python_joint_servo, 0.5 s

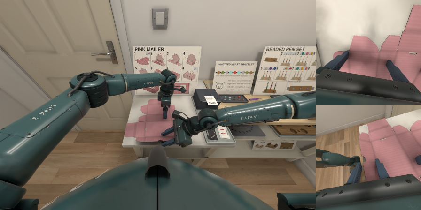R joints 90 45 -122 123 -90 20 -23, 331 -30 25, -1 71 -71, 100 0 -2, 40. L joints 83 -3 -100 56 -90 78 -38, 524 -46 14, 0 -1 -100, -99 12 0, 110. Torso joints 348. Base. Head 0 46. Camera 109 0 477, 70 0 -72, 0 -100 0
right.servo_j([1.569, 0.793, -2.133, 2.149, -1.574, 0.345, -0.395])
right.gripper.move(0.040)
left.servo_j([1.456, -0.044, -1.752, 0.973, -1.562, 1.357, -0.662])
left.gripper.move(0.110)
torso.move(0.348)
base.move(0.000, 0.000, 0.000)
head.move(-0.001, 0.802)

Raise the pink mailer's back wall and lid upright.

right.servo_j([1.572, 0.788, -2.071, 2.077, -1.375, 0.406, -0.568])
left.servo_j([1.447, -0.042, -1.760, 0.985, -1.569, 1.344, -0.654])
